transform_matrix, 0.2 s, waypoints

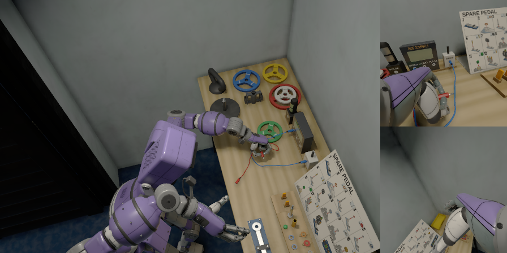R 383 -129 1464, 58 53 -62, 63 -77 -7, 96, tips 15 -12 123, 21 106 124, 4 106 125, -13 107 122. L 409 387 914, 21 -39 -89, -88 -48 0, 1, tips 18 -34 106, 19 -56 108, 7 -44 63, -10 -43 56. Base. Camera 484 -520 2575, -23 51 -83, 96 24 -13
right matrix: 0.515 0.632 0.578 0.383 0.351 -0.771 0.531 -0.129 0.782 -0.071 -0.619 1.464; gripper: 0.096; thumb: 0.015 -0.012 0.123; index: 0.021 0.106 0.124; middle: 0.004 0.106 0.125; ring: -0.013 0.107 0.122
left matrix: 0.426 -0.879 0.214 0.409 -0.786 -0.476 -0.393 0.387 0.448 -0.001 -0.894 0.914; gripper: 0.001; thumb: 0.018 -0.034 0.106; index: 0.019 -0.056 0.108; middle: 0.007 -0.044 0.063; ring: -0.010 -0.043 0.056
base: 0.000 0.000 0.000

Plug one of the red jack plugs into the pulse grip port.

right matrix: 0.515 0.632 0.579 0.383 0.351 -0.772 0.531 -0.129 0.782 -0.071 -0.619 1.464
left matrix: 0.545 -0.794 0.269 0.413 -0.715 -0.608 -0.345 0.411 0.437 -0.004 -0.899 0.914; gripper: 0.000; thumb: 0.019 -0.038 0.104; index: 0.019 -0.051 0.105; ring: -0.010 -0.044 0.055
